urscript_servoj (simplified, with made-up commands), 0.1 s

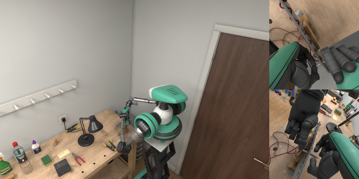R joints 50 24 -55 75 91 -75 -53, 459 -14 157, -17 9 -98, 1 100 9, 6, tips 18 32 106, 18 63 108, 6 43 74, -10 40 66, -21 39 59. L joints 20 25 -38 109 47 -80 144, 418 -23 163, 19 -91 -37, -2 -38 93, 0, tips 18 -39 107, 19 -52 108, 7 -45 63, -10 -43 56, -22 -42 51. Torso joints 455. Base. Camera -566 968 1406, 58 -62 -52, -72 -70 3
right: servoj([0.8769, 0.4222, -0.9655, 1.3015, 1.5820, -1.3062, -0.9258])
right: rq_move(238)
right: set_thumb([0.018, 0.032, 0.106])
right: set_index([0.018, 0.063, 0.108])
right: set_middle([0.006, 0.043, 0.074])
right: set_ring([-0.010, 0.040, 0.066])
right: set_little([-0.021, 0.039, 0.059])
left: servoj([0.3505, 0.4285, -0.6648, 1.9101, 0.8288, -1.3928, 2.5098])
left: rq_move(255)
left: set_thumb([0.018, -0.039, 0.107])
left: set_index([0.019, -0.052, 0.108])
left: set_middle([0.007, -0.045, 0.063])
left: set_ring([-0.010, -0.043, 0.056])
left: set_little([-0.022, -0.042, 0.051])
set_torso([0.455])
set_base([0.000, 0.000, 0.0000])

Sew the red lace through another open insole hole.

right: rq_move(237)
right: set_middle([0.006, 0.044, 0.074])
left: servoj([0.3537, 0.4264, -0.6645, 1.9037, 0.8285, -1.3922, 2.5080])
left: set_thumb([0.020, -0.056, 0.096])
left: set_index([0.023, -0.036, 0.096])
left: set_middle([0.007, -0.045, 0.064])
left: set_ring([-0.011, -0.043, 0.056])
left: set_little([-0.021, -0.041, 0.052])
